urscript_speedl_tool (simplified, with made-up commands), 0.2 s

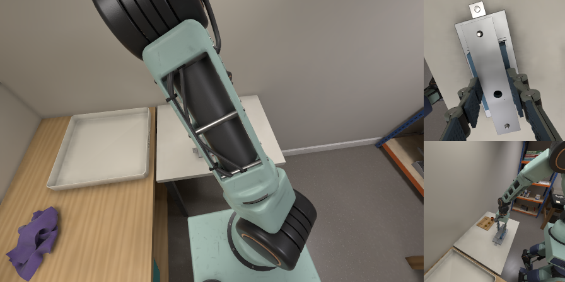R 23 624 446, 2 100 0, -15 0 99, 37. Base. Camera 713, 0 83 56, 100 0 0

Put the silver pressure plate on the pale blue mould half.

speedl(in_tool([0.001, -0.001, 0.014, 0.00, 0.00, 0.00]), a=5)
rq_move(204)
set_base([0.000, 0.000, 0.00])
